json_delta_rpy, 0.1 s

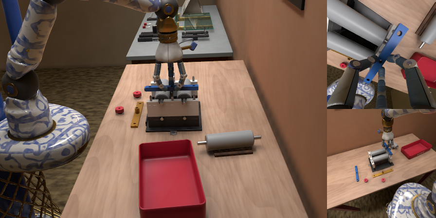R 492 209 162, 1 0 -100, 34 -94 0, 25, tips 0 -18 150, 19 11 148, -19 11 148. Base. Camera 934 -810 627, -38 81 -44, 92 39 -6

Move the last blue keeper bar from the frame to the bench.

{"arm": {"position": {"x": 0.0, "y": -0.2, "z": 1.8}, "grip": 0.08}}
